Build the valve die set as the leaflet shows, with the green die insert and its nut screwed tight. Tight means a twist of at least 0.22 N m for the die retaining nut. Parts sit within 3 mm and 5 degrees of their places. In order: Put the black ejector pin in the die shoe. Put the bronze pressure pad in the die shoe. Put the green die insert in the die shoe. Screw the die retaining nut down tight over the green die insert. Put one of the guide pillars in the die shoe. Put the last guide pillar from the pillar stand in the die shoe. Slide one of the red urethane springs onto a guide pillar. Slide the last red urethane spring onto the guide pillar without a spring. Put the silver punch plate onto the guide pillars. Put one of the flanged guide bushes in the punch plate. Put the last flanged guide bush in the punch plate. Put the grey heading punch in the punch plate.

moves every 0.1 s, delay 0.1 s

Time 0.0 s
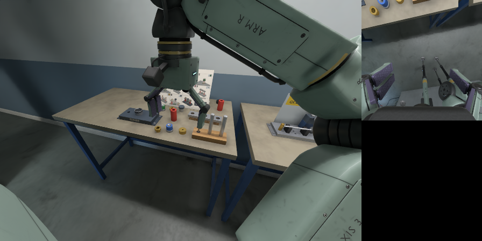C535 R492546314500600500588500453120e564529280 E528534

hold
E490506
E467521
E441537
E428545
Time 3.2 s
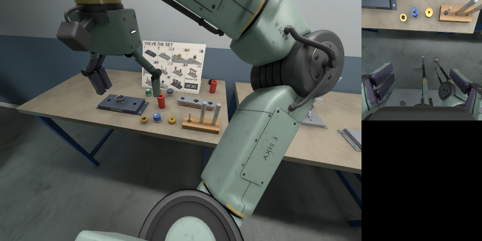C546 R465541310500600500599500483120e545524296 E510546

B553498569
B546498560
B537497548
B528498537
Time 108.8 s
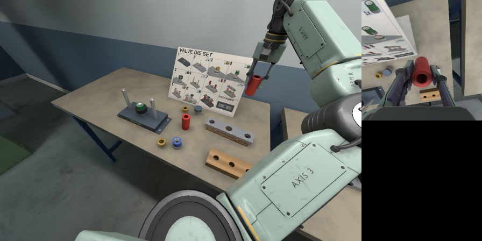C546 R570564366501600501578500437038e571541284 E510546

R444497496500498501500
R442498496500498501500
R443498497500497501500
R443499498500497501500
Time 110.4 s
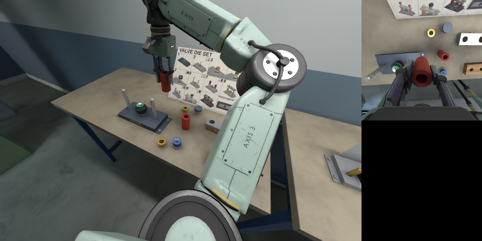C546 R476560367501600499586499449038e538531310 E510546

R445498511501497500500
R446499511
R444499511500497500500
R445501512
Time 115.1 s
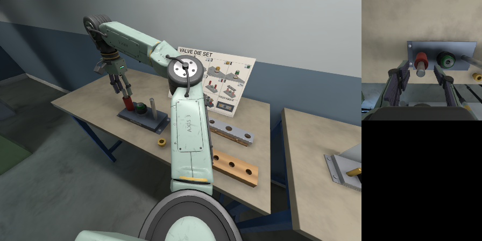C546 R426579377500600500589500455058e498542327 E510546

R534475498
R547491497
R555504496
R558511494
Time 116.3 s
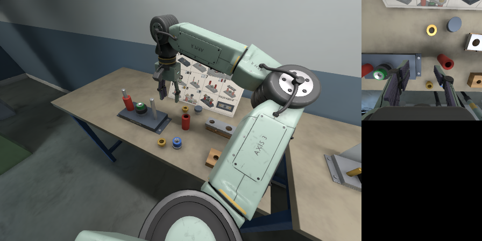C546 R485581361499600501589501455058e551540307 E510546

R537517472
R528518478
R517516487
R508513494
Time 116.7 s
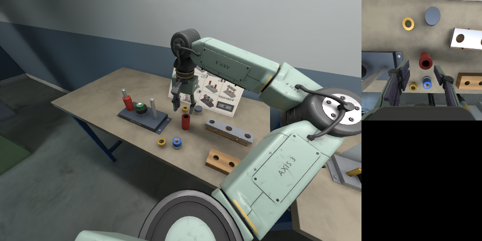C546 R500588350499600501589501455058e566545293 E510546

R502508498
R500505499
R500501500
hold
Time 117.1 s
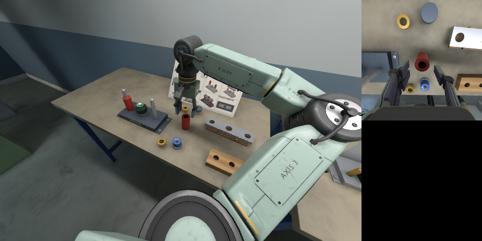C546 R501591349500600500589500455058e569547292 E510546

hold
hold
R501507500
R502515501
R501524501e503507500
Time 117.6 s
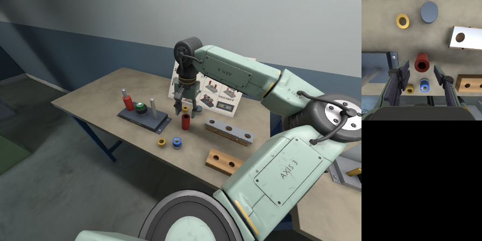C546 R501593349500600500589500455058e569547292 E510546

R500528501500500500488
R500525499
R500517500
R500508500
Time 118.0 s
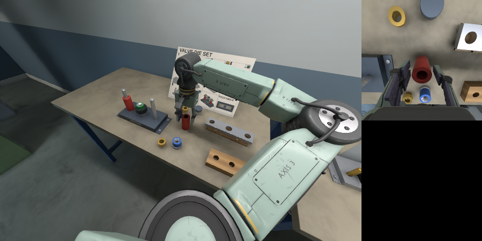C546 R501603349500600500589500455051e570551292 E510546

R500502500
hold
R500500500500500500483
R500500500
hold
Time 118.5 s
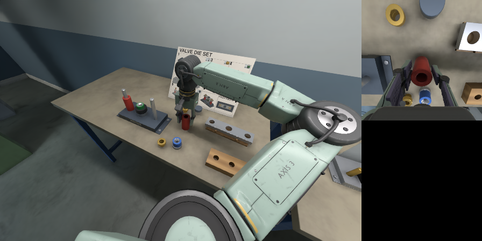C546 R501604349500600500589500455046e570552292 E510546

hold
hold
hold
hold
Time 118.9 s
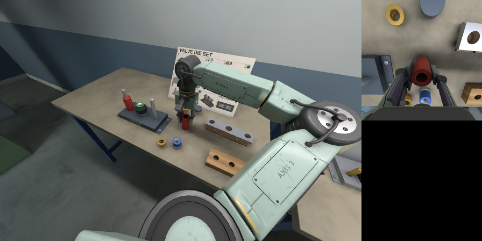C546 R501604349500600500589500455038e571552292 E510546

hold
hold
hold
R500494500
R500486500
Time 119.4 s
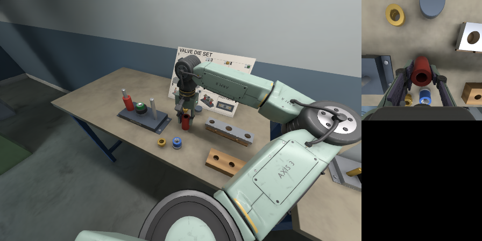C546 R501604349500600500589500455038e571552292 E510546

R499472500
R497459501
R493450502
R488447503
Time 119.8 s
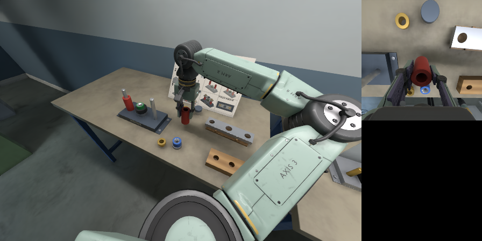C546 R500591350500600500589500455038e569548292 E510546

R480449504
R472452506
R463462508500501499500
R454469510e461484528
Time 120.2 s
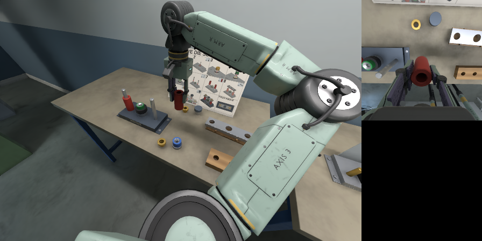C546 R491570352500600500589500455038e560537296 E510546

R450479511e460494532
R451486511
R456493510
R466499508
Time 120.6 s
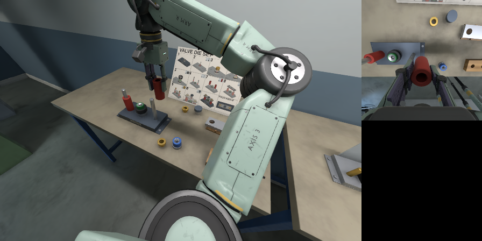C546 R471562356501600499589499455038e543532308 E510546

R479504505
R490507503
R497506501
R499504500
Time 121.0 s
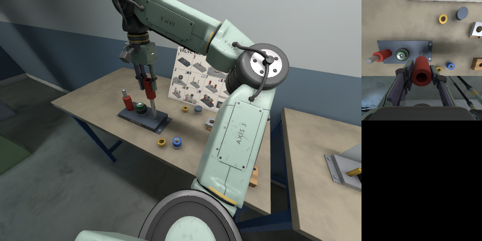C546 R463564358501600500589499454038e535532313 E510546

hold
hold
hold
R501503500
R501508500
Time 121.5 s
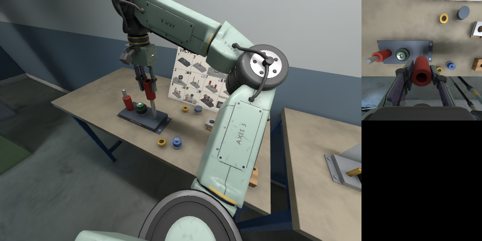C546 R463564358500600500589500455038e535532313 E510546

R501513500
R501517500
R501527500500500501500
R500538500
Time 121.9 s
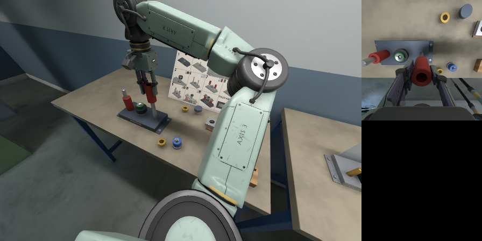C546 R463569358501600500589499455038e537534313 E510546

R500544500
R500544500
R500539500
R500532500
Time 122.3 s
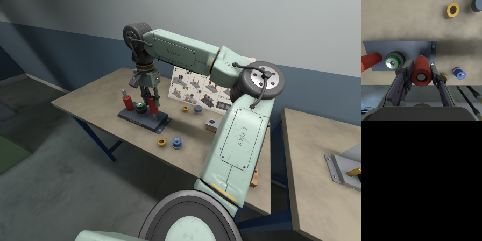C546 R463586358500600500589500455038e541542315 E510546

R500521500
R501512500
R501504500
R500501500
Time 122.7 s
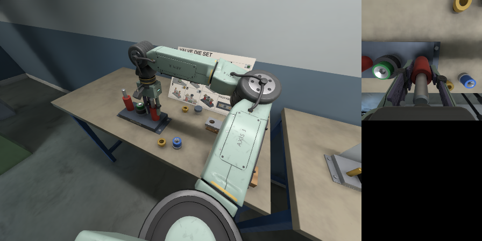C546 R463596358500600500589500455038e543547317 E510546

R500501500
hold
R500501500500500500520
hold
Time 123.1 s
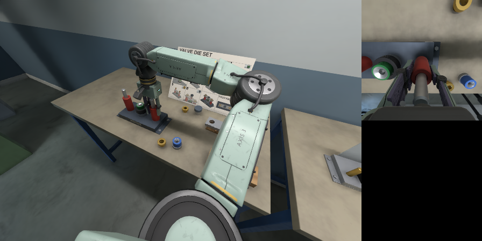C546 R463597358500600500589500455038e543547317 E510546

R500500500
hold
hold
hold
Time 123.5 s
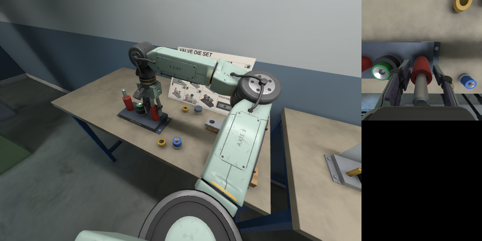C546 R463597358500600500589500455058e543547317 E510546

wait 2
R500496500
R500490500
R500481500
R500472500
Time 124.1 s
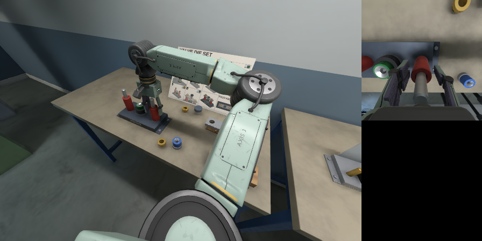C546 R463595358500600500589500455058e543546316 E510546

R500463500
R501458500500500500516e493479493
R506457498500504500500
R513461497500509500500
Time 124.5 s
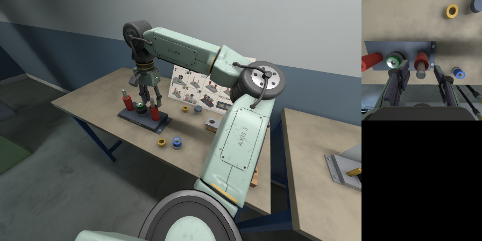C546 R463581358499600500589501455058e540540315 E510546

R522476496500513500500
R530490495500516500500
R534502494500518500500e525502482
R535508494499518500500e527513487
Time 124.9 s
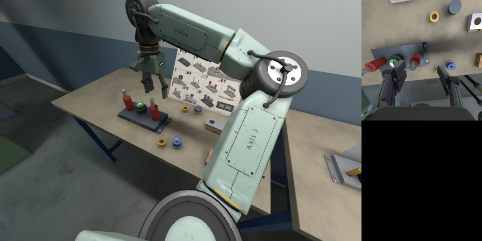C546 R472570356499600501580501440074e545534308 E510546

R536511494499518500500e527515487
R536512494500519500500
R536511493500519499500
R535511493499519499500
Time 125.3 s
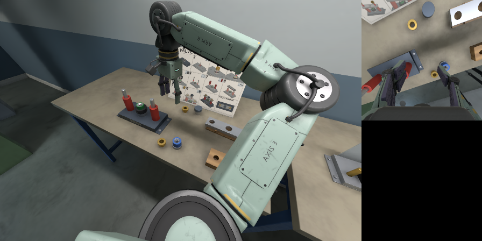C546 R487573354499600501561501421074e556538301 E510546

R536511494499519500500
R536512494500519500500
R535511494500519499500
R536511493500519499500
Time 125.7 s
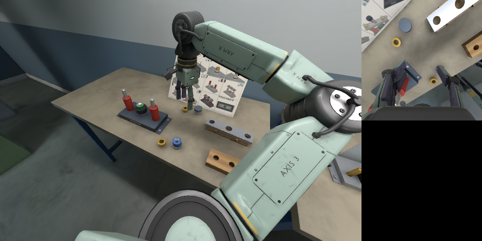C546 R502578351499600501537501407074e566540291 E510546

R536512493499519500500
R536512493499519500500
R536512494500519500500
R535511494500518500500
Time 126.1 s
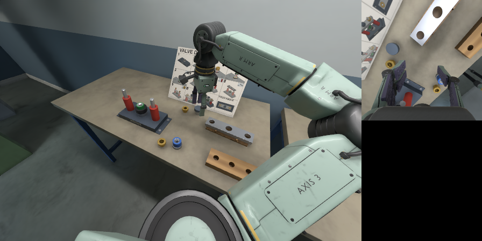C546 R517583348500600500510500400074e573542280 E510546

R536511494500519500500
R536511494500519500500
R536512493500519499500
R535512493500519499500
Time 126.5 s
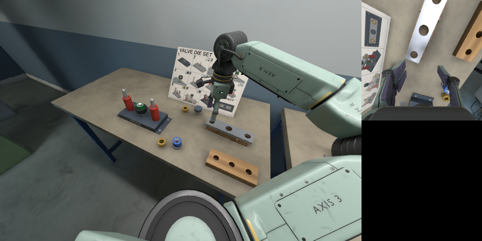C546 R532588346499600500482500402074e578544270 E510546

R535514494500519500500
R534517494500517500500
R529522495499514500500
R521524496500510500500
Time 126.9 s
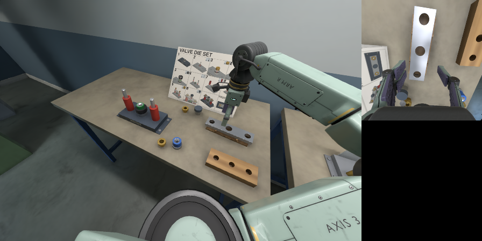C546 R546594343500600500457500410074e581547260 E510546

R512521498
R505514499e501502496
R500508500500500499500e500500500
R500503500e500499500
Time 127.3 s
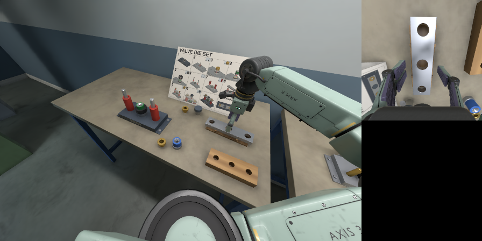C546 R552602342499600500449500414074e583550257 E510546

R500501500
hold
hold
hold
R500503499
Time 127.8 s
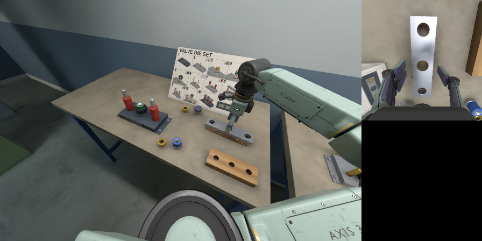C546 R552603342500600500449500414074e583550257 E510546

R500508499
R500514499
R500517499500501500488
R500514499
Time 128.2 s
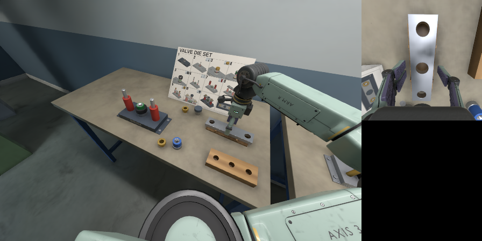C546 R552607342500600500449500414074e583552257 E510546

R500510500
hold
hold
hold
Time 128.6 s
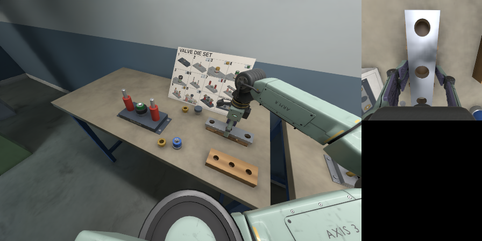C546 R552611341500600500448500415062e584553257 E510546

R500500500500500500483
hold
hold
hold
R500500500
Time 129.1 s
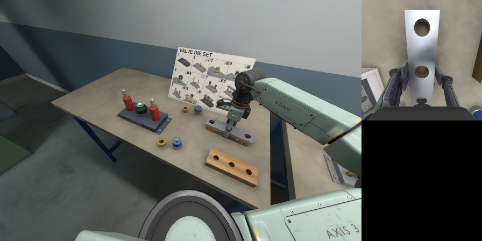C546 R552611341500600500448500415056e584553257 E510546

hold
hold
hold
hold
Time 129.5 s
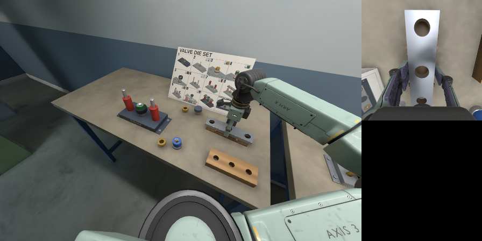C546 R552611341500600500448500415055e584553257 E510546

hold
R500494500
R500486500
R498470501
R496455501
R490443502500499500500
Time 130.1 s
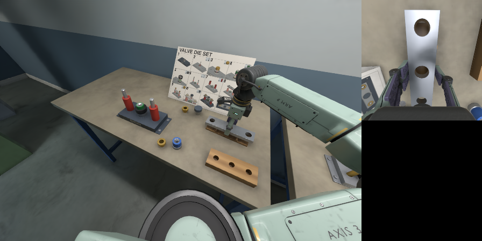C546 R552607341500600500448500415055e583551257 E510546

R483442504
R473448506500498500500
R464456508
R455464511e486486528
